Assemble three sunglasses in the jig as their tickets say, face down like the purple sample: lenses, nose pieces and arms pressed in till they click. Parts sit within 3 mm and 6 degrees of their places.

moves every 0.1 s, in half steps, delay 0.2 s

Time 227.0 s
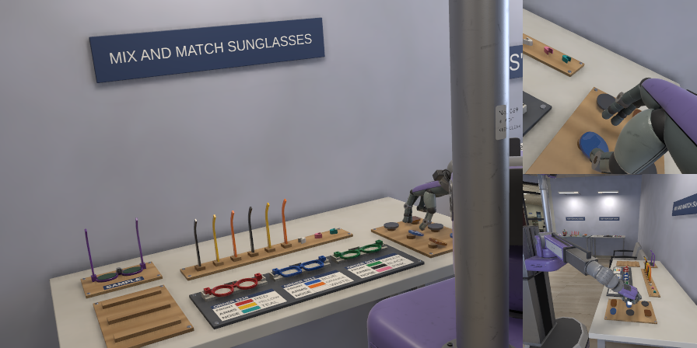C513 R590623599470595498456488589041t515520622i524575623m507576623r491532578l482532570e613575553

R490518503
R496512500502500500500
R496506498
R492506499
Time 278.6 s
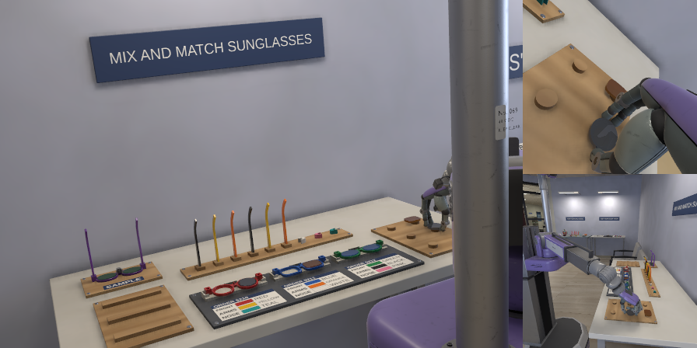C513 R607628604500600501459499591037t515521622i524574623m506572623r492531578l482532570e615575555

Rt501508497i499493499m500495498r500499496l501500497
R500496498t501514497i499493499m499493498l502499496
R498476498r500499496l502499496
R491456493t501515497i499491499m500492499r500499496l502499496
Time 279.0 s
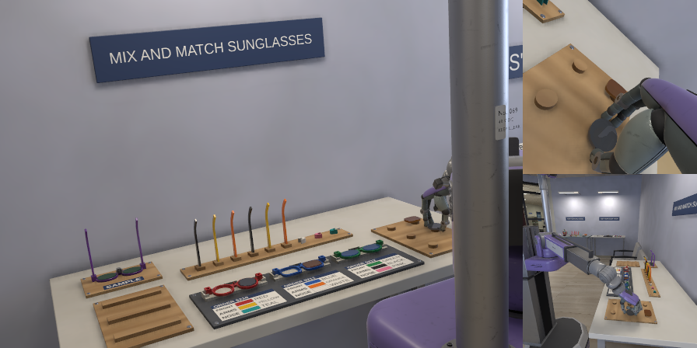C513 R607628604500600501459499591036t515520622i524572623m506571622r492531576l482532568e615575555

R467450481i499490499r500499496l501499496
R442458469m500492498r500499496l501499496
R419472457r500499496l501500497
R406486450r500499496l500500497
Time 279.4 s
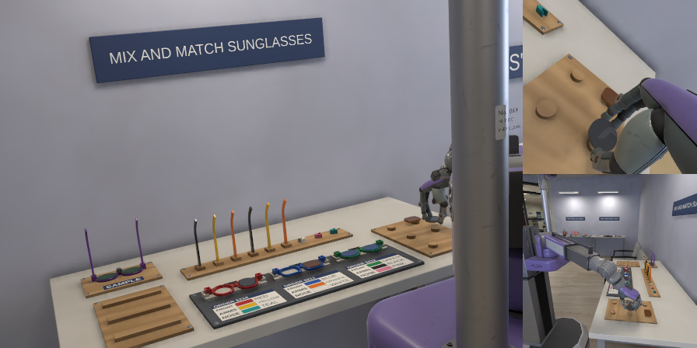C513 R602621602500600501459499591035t515520622i524571623m506570623r492530572l484530563e610568552

R402496450r500499496
R402498450
R402498450r500500496l500501499
R402498450
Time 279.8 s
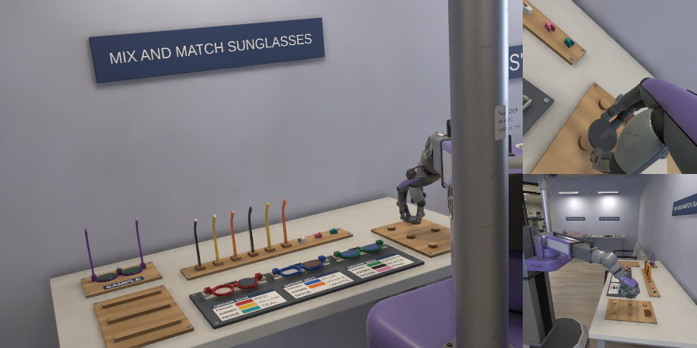C513 R583618592500600501459499591035t515520622i524571623m506569623r492528568l483530559e592566541

R404498450
R404498450
R404498450r500500497l501500500
R404498450
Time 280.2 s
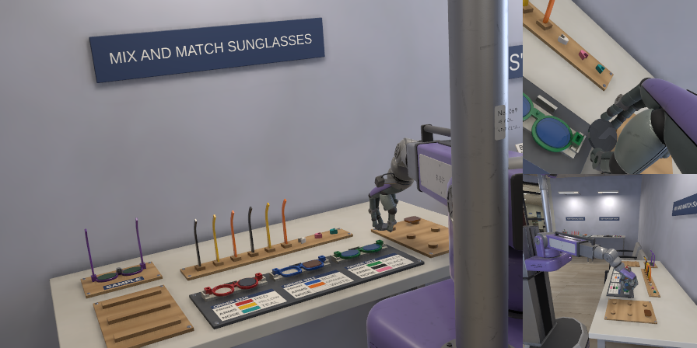C513 R559618581500600501459499591035t515520622i524571623m506569623r492528565l483531557e575566531

R404496450
R402496448
R404498450
R404498450
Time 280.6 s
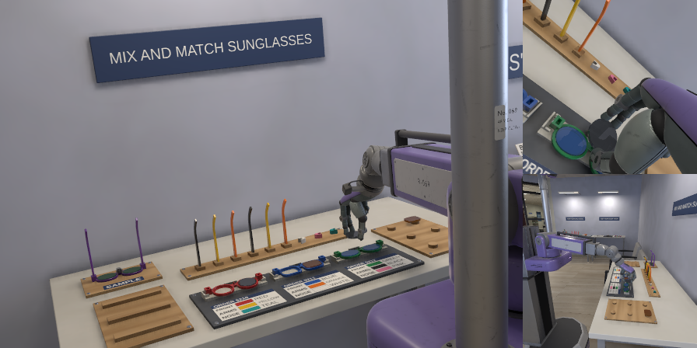C513 R541618572501600501459499591035t515520622i524571623m506569623r492528564l483531557e558565522

R404498450
R404498450
R404498450
R404498450
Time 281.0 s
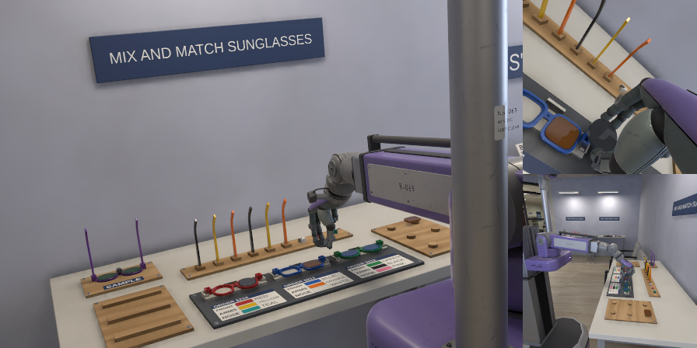C513 R521618562501600501459499591035t515520622i524571623m506569623r492528564l483531557e542565513

R402496448
R404496450
R404498450
R404498450
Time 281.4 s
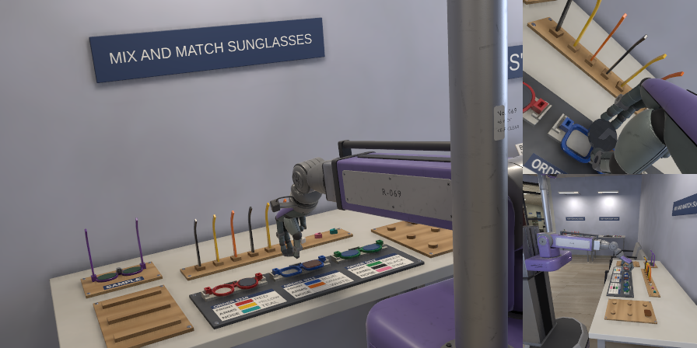C513 R497617550501600501459499591035t515520622i524571623m506569623r492528564l483531557e525565505

R404498450
R406498450
R411504455
R423514460
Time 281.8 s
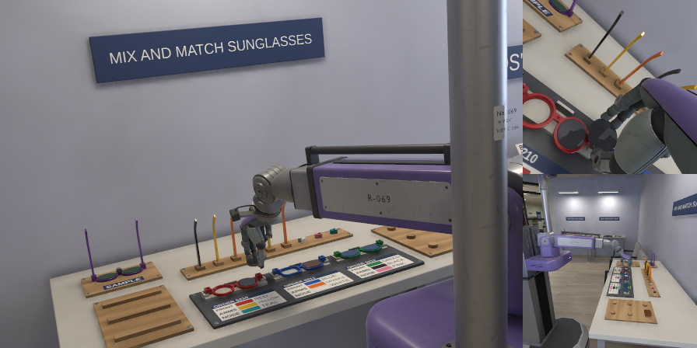C513 R479617541501600501459499591035t515520622i524571623m506569623r492528564l483531557e508565497

R448530472
R473540484
R492528495
R498510498
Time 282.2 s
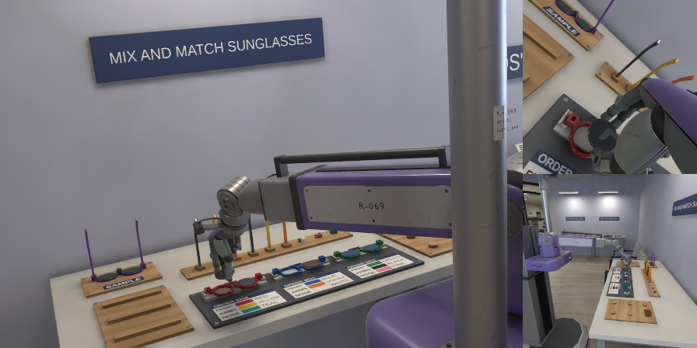C513 R464623534500600501459499591035t515520622i524571623m506569623r492528564l483531557e498570493

hold
hold
hold
hold
